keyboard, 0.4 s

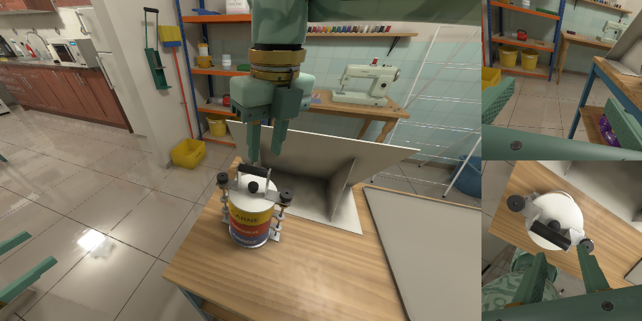R 44 165 238, 0 100 0, 91 0 43, 37. L -452 370 153, 44 7 90, 90 2 -44, 110. Base. Head 18 38. Camera 445, 0 62 78, 100 0 0

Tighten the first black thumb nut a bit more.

R> d32 f4 s13 q44
